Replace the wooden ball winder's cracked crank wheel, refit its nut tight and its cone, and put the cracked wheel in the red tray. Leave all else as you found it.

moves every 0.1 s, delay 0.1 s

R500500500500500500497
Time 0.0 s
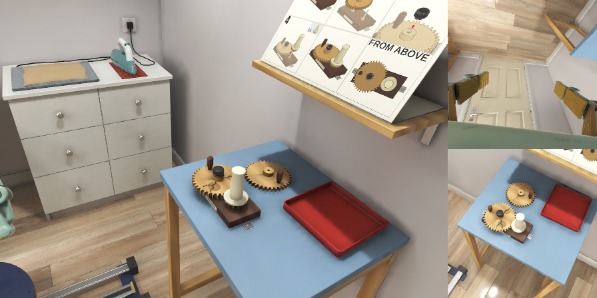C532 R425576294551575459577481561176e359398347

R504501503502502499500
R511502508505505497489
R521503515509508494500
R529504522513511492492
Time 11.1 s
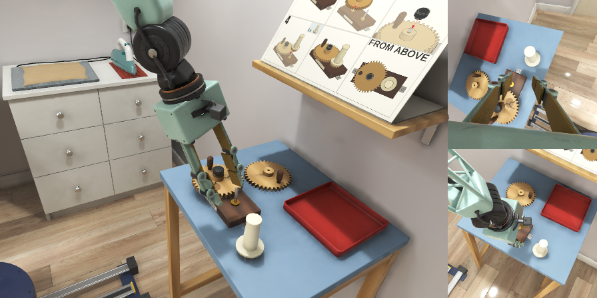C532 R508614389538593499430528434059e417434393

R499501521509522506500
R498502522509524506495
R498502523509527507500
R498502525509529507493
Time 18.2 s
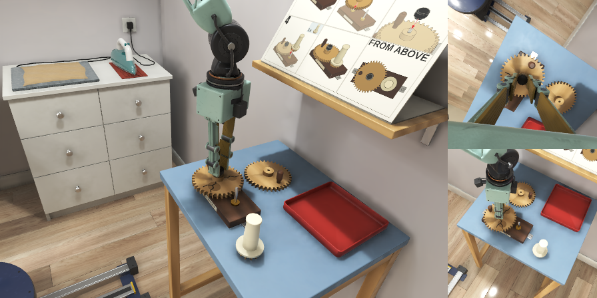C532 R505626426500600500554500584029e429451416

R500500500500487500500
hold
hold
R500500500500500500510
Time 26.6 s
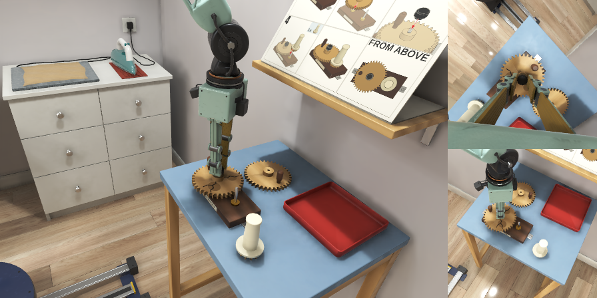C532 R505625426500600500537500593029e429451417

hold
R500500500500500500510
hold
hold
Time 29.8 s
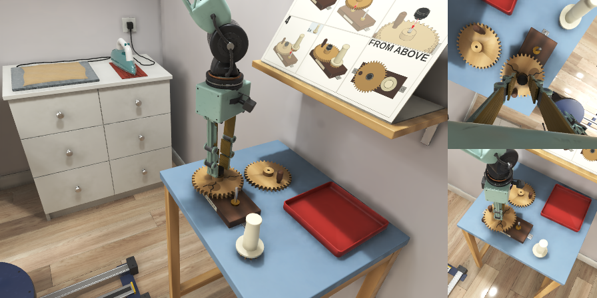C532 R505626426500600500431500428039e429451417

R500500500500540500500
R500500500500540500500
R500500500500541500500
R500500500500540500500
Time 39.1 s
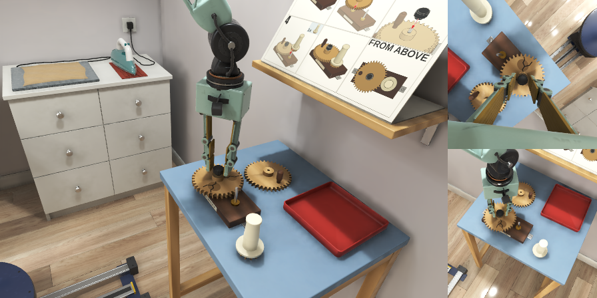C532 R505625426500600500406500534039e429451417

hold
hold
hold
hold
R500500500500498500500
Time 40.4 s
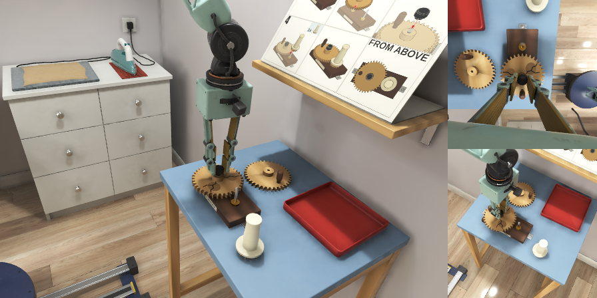C532 R505625426500600500411500455029e428451417

R500500500500459500500
R500499500500459500500
R500500500500460500500
R500500500500460500500
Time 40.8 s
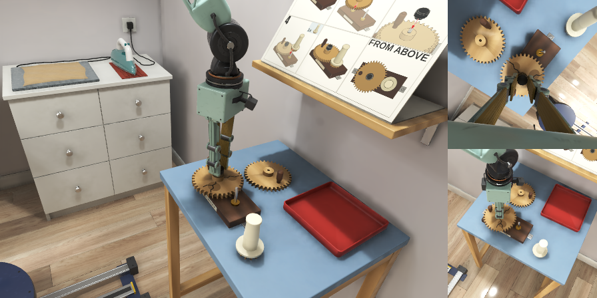C532 R505625426500600500454500411029e428451417

R500500500500459500500
R500500500500459500500
R500500500500460500500
R500500500500459501500
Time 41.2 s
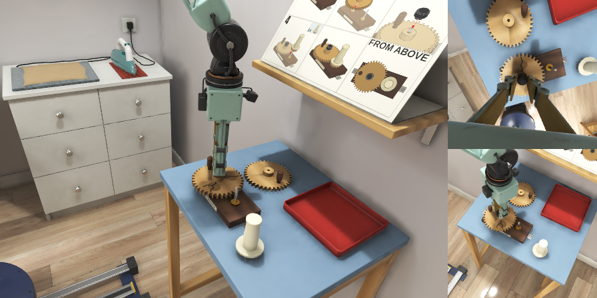C532 R505625426500600500515500401029e428451417

R500500500500459500500
R500500500500459500500
R500500500500460500500
R500500500500460500500
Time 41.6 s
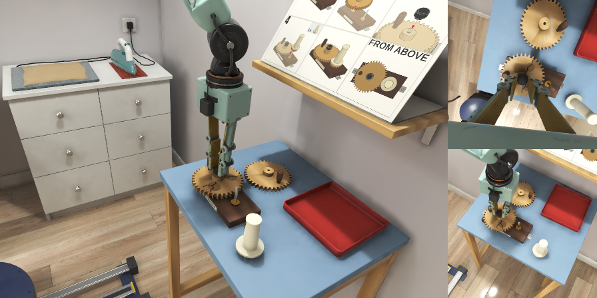C532 R505625426500600500570500429029e428451417

R500500500500460500500
R500500500500460500500
R500500500500459500500
R500500500500459500500
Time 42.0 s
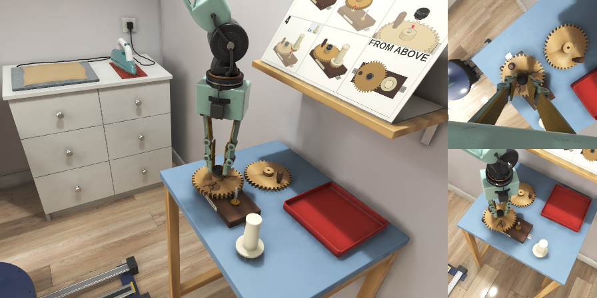C532 R505625426500600500598500482029e428451416

R500500500500459500500
R500500500500460500500
R500500500500460500500
R500500500500459500500
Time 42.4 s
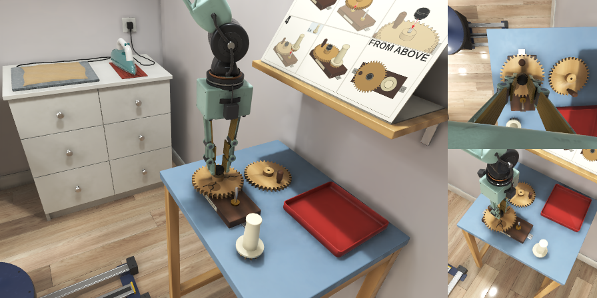C532 R505625426500600500590500543029e428451416

R500500500500459500500
R500500500500461500500
R500500500500467500500
R500500500500476500500
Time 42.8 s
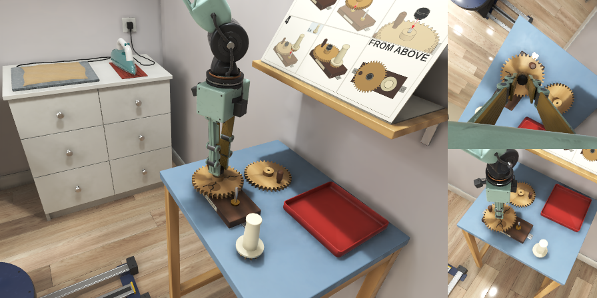C532 R505625426500600500550500587029e428451416

R500499500500487500500
R500498500
R500497500
R500497500500500500500
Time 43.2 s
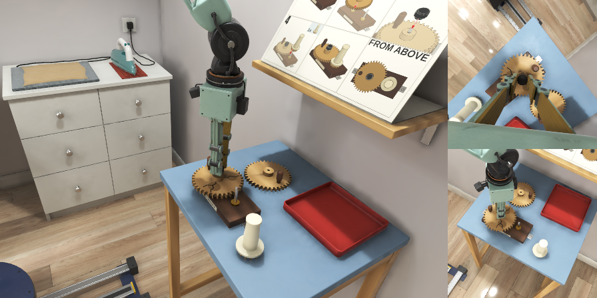C532 R505625426500600500534500594029e428451416

hold
hold
hold
R500494500
R500487500
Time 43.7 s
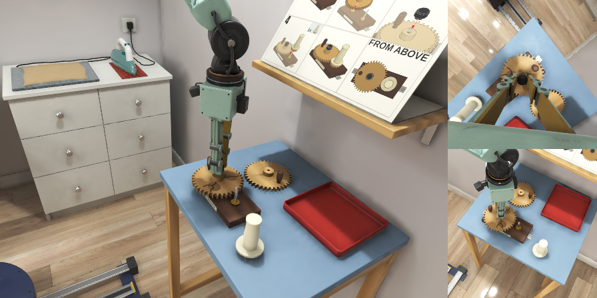C532 R505624426500600500534500594029e428450416

R499484500
R500487500
R500494500
R500498500
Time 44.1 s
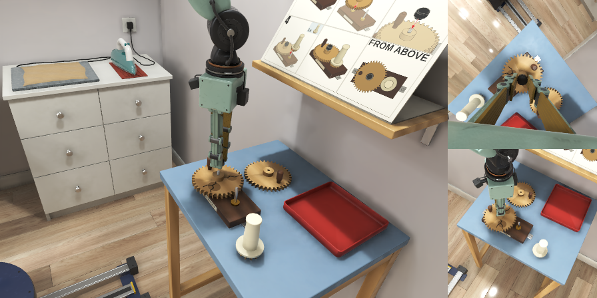C532 R505618426500600500534500594029e426446416

hold
hold
R500497504500506500500
R500495509500513500500
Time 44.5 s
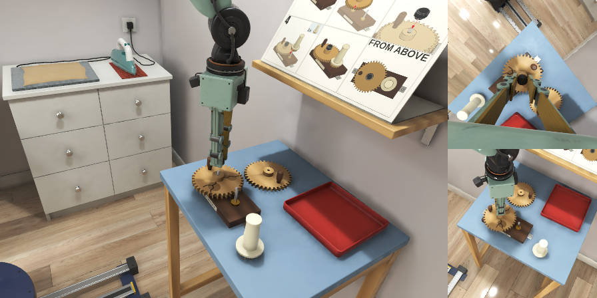C532 R505618426500600500534500594029e425446416

R499492515500520500500
R499492519500525500500
R499493522500529500500
R499497524500531500500
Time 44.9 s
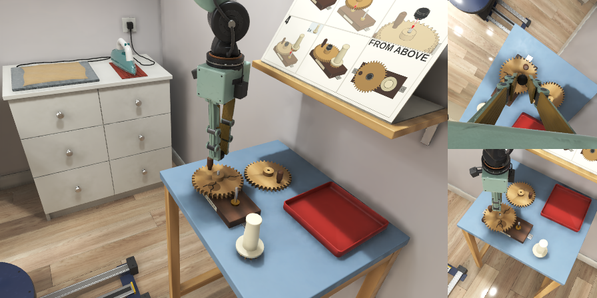C532 R504615432500600500560500580029e424445420

R499502523500531500500
R499505523500531500500
R499509523501531500500
R499514523501531500500
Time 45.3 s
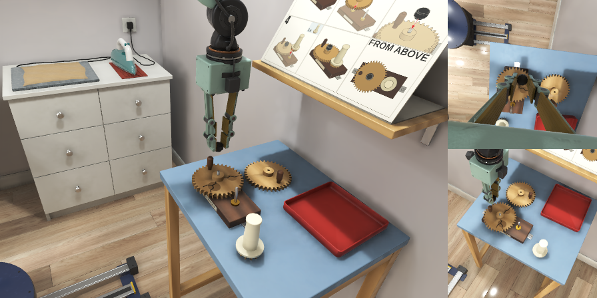C532 R504615442500600499590500543029e423446426

R499519523501531500500
R499523523501532500500
R499527523500532499500
R499531523500530499500
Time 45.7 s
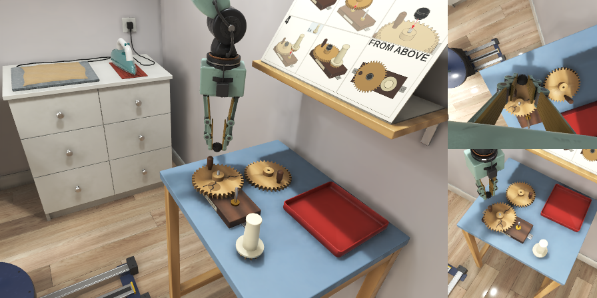C532 R503623452499600500600501496029e426452433

R499532518500523499500
R499530511501515499500
R500523505502507499500
R500515501501502499500
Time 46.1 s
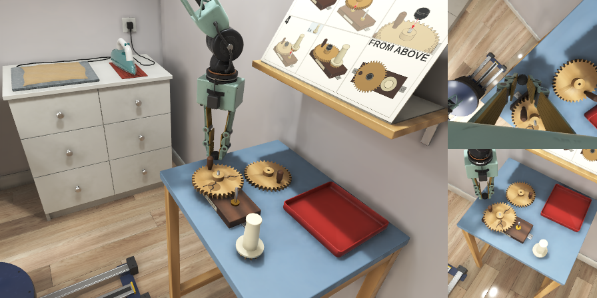C532 R503636460499600499592501461029e430462439

R500506500
hold
hold
R499501499500501500512
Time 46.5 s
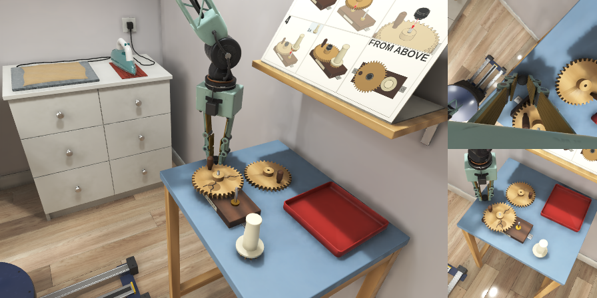C532 R503640460500600500592500460029e431464440

hold
hold
hold
hold
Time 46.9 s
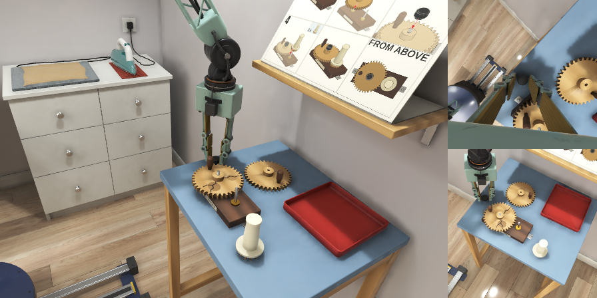C532 R503641460500600500591500459041e431464440

hold
R500491501
R500479500500500500504
R498465498500501499500
R494459494501504498500
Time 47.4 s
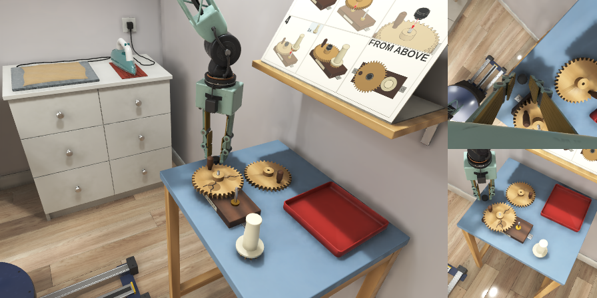C532 R503636460500600500591500459043e430461439

R486461486503512493500
R479469478505520488500
R478479476508524485500
R481486478509525485500
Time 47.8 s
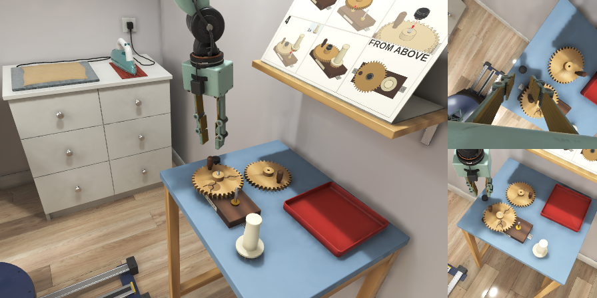C532 R497620454512599504582492444045e419442433

R485493479509526485497
R488496481510526485497
R491500482510525485497
R492503479510524485500
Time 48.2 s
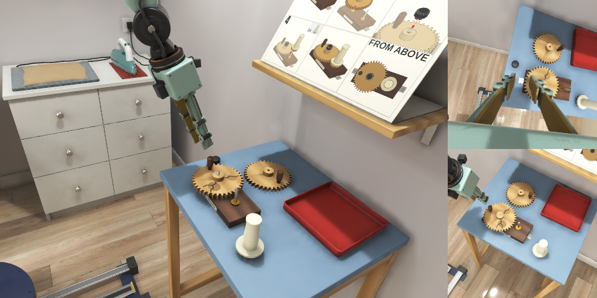C532 R490616446539592509551487415042e411430428

R493504482511523485500
R494505485511521485500
R496504488508515488500
R498504492505510492500
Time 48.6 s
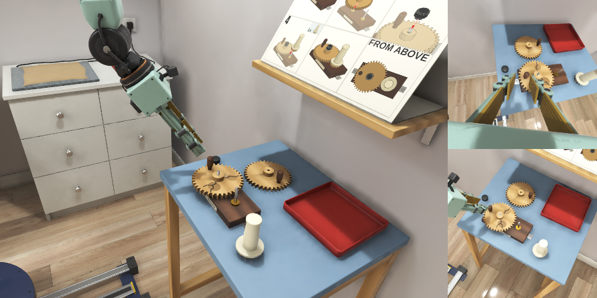C532 R487617438560579507517496402042e414434428

R500503496503505496500
R501502499
hold
hold
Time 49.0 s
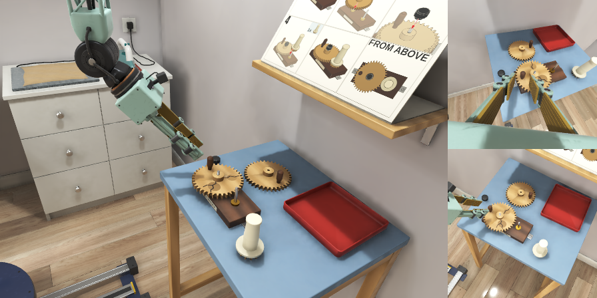C532 R486618436567574506508501400042e417438428

hold
hold
R507508500500501500496
R514516501500501500491
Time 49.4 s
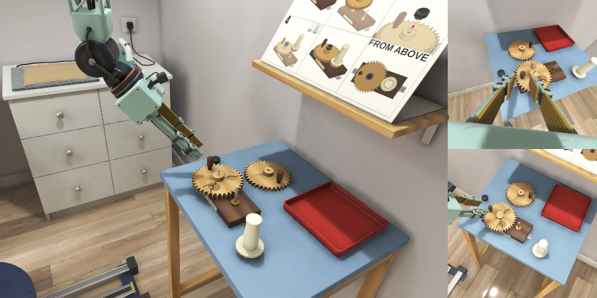C532 R487618436567574505508500400042e417438428

R518521501
R518518501499500500491
R515516501
R512514501
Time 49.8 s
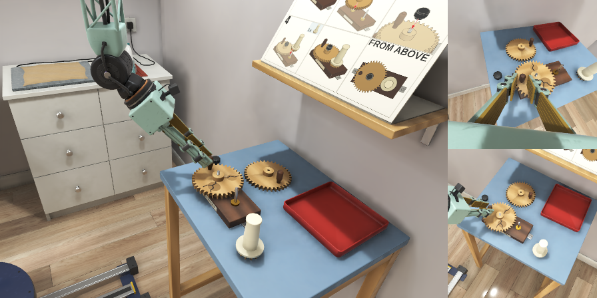C532 R494627437566575504507500400029e423446429

R507508500
hold
hold
R500500500501500500480
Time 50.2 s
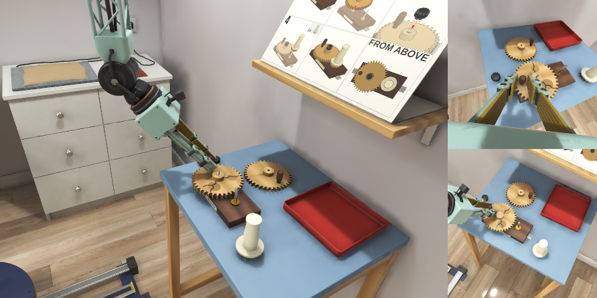C532 R497630437566575504507500400029e425450430

hold
hold
hold
hold
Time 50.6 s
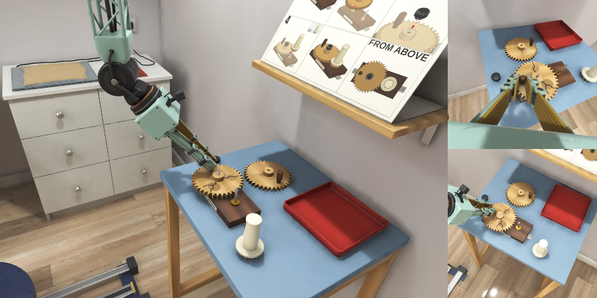C532 R497630437566575505507500400017e425450429

hold
R500490500
R500480500
R499472500
R500471500
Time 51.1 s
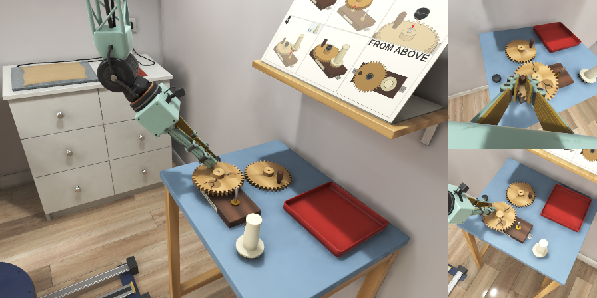C532 R497626437567574505507501400017e423446429

R500473500
R500478500
R500489500
hold
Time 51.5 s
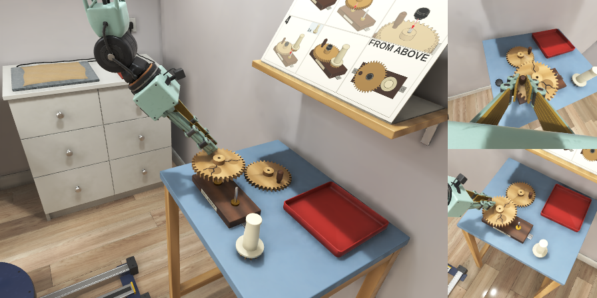C532 R497615437566575505507501400017e416436427

R500500500
R500500500499500499500
hold
hold
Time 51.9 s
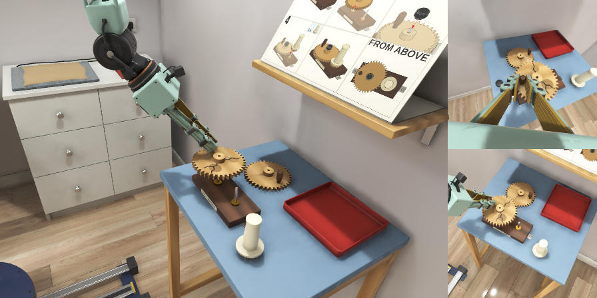C532 R497614437567575505507500400017e416435427

R509498497
R519497493500499500500
R531498489
R540497487501498499500
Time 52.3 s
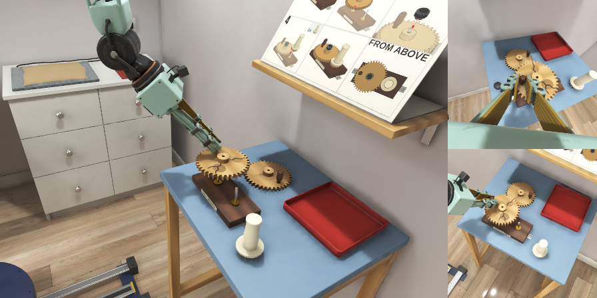C532 R500614435566575504507500400017e416436426

R545500485500498499500
R547502484
R547505484500499499500
R548507483500498498500
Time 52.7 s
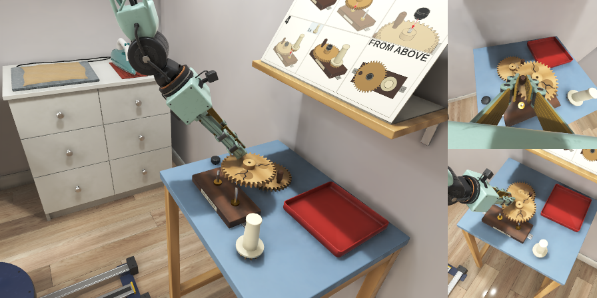C532 R519614429565575506510500400017e421440418

R547509483
R547511484501499498500
R547513484501499498500
R547513484500498498500
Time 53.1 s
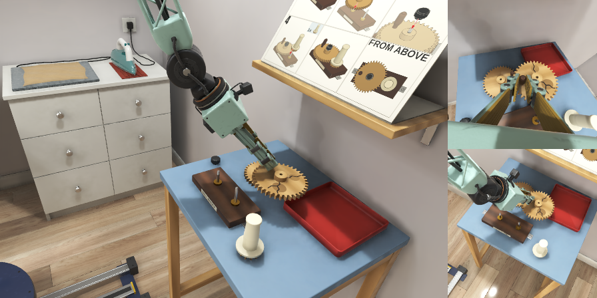C532 R540618422565576508512500401017e429451411

R546513485
R545514485500499497500
R544514486
R540512487
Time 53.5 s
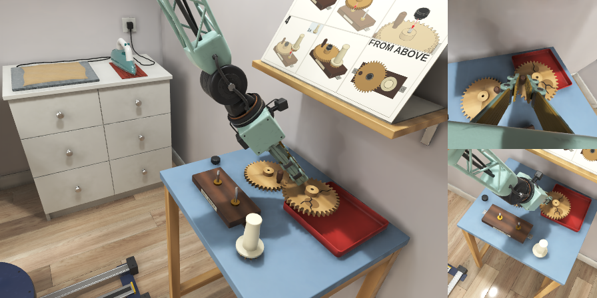C532 R561624416565576509514500401017e437464405

R531508490
R521505493500499498500
R511502497
R504500499
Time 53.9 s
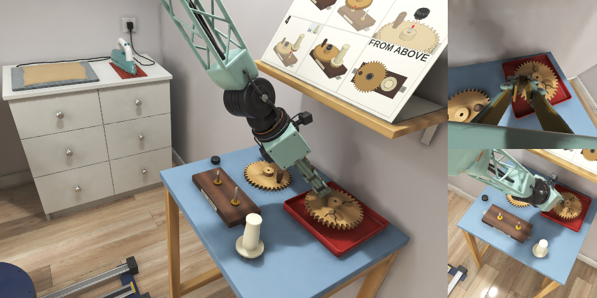C532 R574628411566575510515500401017e442475402

hold
hold
R500505501
R500511501499500499500
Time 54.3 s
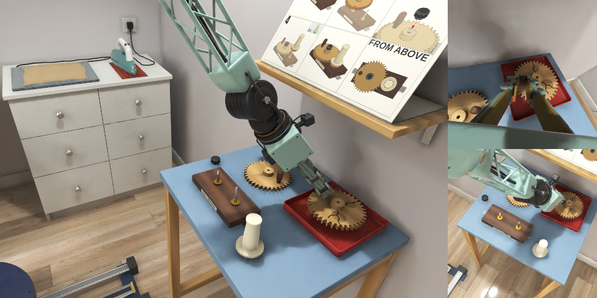C532 R575629411566574510515500401017e442476401

R501515500
R501515500
R500512500
R500508500
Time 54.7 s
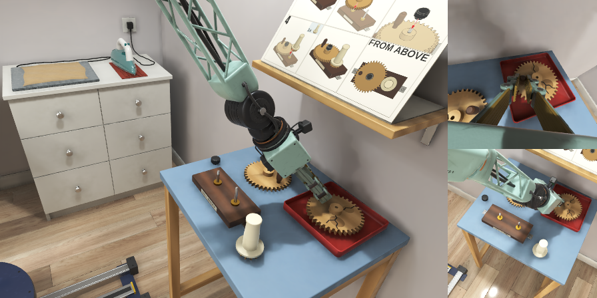C532 R575634411567574510515500401017e444481402

R500503499
hold
R499500500500500500500
hold
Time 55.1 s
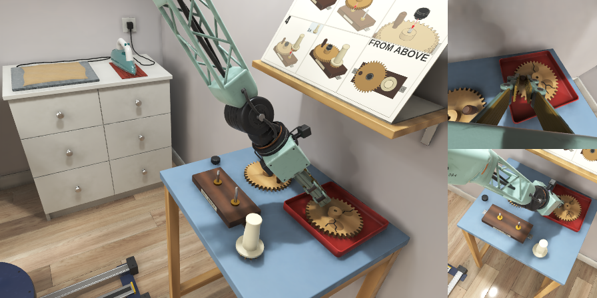C532 R575636411567574510515500401017e444482402

R500501500500500500516
hold
hold
hold
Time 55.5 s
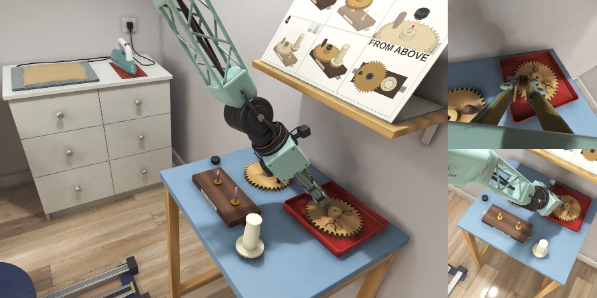C532 R575637411567574510515500401018e444482402

hold
hold
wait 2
R495494499500500500503
R488486499500500500507
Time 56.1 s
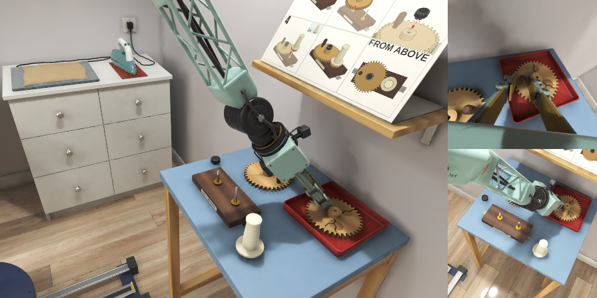C532 R575637411567574510515500401033e444483402

R479477499
R472475501500500501508
R468480511500499502500
R464487522500497504500
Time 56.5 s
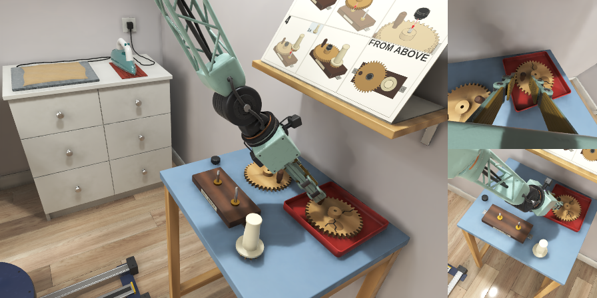C532 R567628411568573510515500401041e440471401

R463495531499496505500
R464497533499496505500
R467499532500496505500
R470500529500497504500
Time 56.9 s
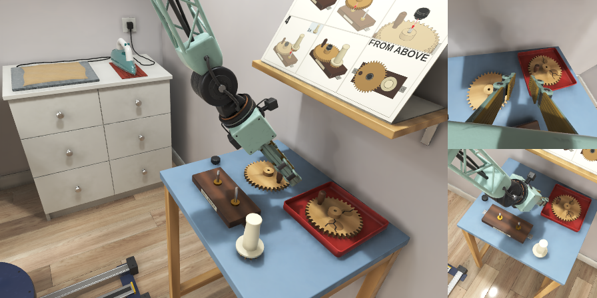C532 R551624422564576512519499402041e434460408

R477501522500497504500
R485501516
R493501507
hold
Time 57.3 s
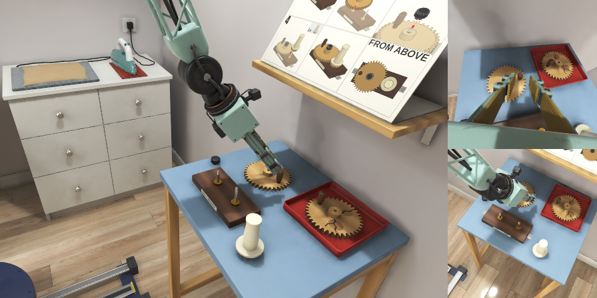C532 R542624431561578514523499403041e431455414

hold
hold
R506508502500499502497
R513515504499499503492
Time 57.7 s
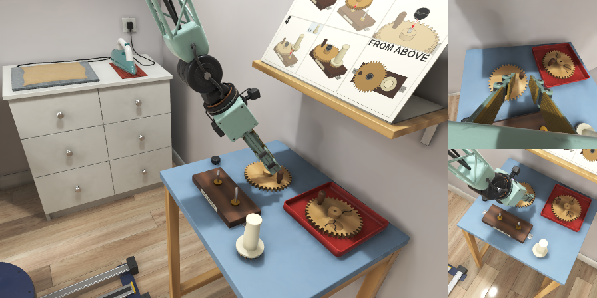C532 R541624432560579514523500403041e431455414

R517521505499500503500
R517520505500500501488
R515519504
R512516503
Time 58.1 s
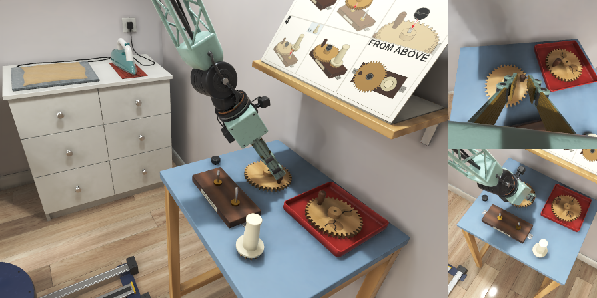C532 R547632434557581514524500403029e436464415

R506508502
hold
hold
R500500500500500500480
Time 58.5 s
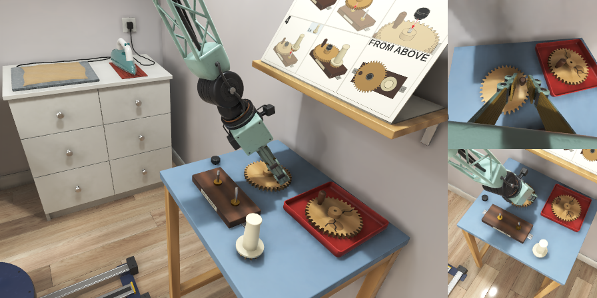C532 R550636434557581514524500403029e438469415

hold
hold
hold
hold
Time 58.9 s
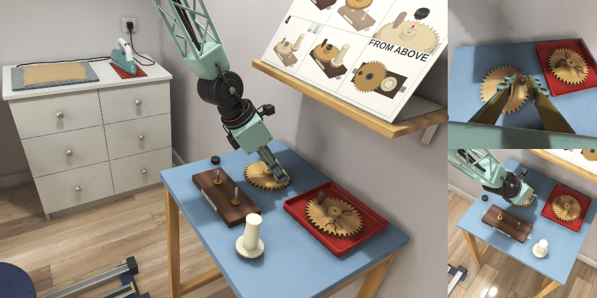C532 R550636434557581514524500403029e438469415

hold
hold
hold
hold
